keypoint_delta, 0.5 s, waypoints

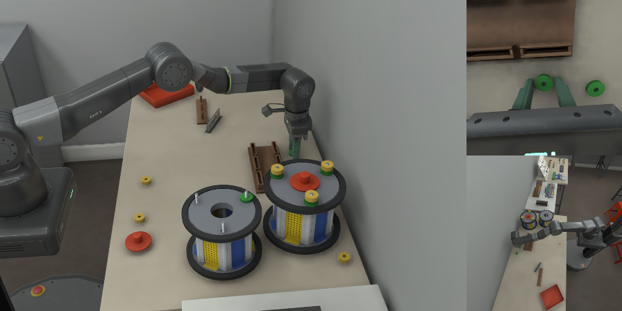R 166 890 1239, 0 100 0, -12 0 99, 35. Base. Camera 903, -1 59 81, 100 2 0

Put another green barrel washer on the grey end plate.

R500495500496499534505500465 B500500500
